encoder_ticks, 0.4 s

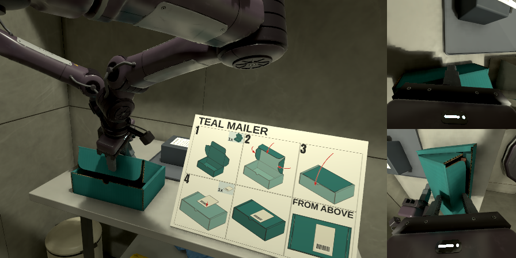R joints 81 36 -107 105 -45 -27 56, 504 -46 128, 39 26 -88, -91 -1 -41, 50. L joints 78 6 -115 47 -38 17 -41, 633 -15 64, 16 -40 -90, -7 -92 39, 0. Torso joints 841. Base. Camera -56 -432 454, 91 28 -32, 31 -95 7
2972,2456,833,3245,1539,1739,2682,50,2933,2116,743,2581,1618,2239,1576,0,841,0,0,2048

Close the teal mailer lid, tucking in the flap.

2952,2431,838,3187,1523,1791,2680,50,2933,2115,743,2581,1617,2239,1576,0,841,0,0,2048
